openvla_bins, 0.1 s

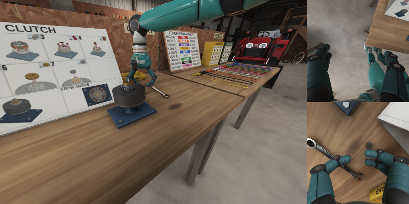R -51 -75 494, 1 87 49, -98 -8 17, 28, tips 0 -23 129, 12 22 130, -12 22 130. L -489 -130 -203, 0 87 50, 70 -36 62, 126, tips 0 75 145, 12 -74 147, -12 -74 147. Base. Head -46 30. Camera 213, 0 -87 -50

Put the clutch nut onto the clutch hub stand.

121 131 129 128 126 127 57 128 128 128 128 128 128 128 128 128 128 128 128 128 128 128 255 128 128 128 128 128 128 128 128 128 128 128 128 128 128
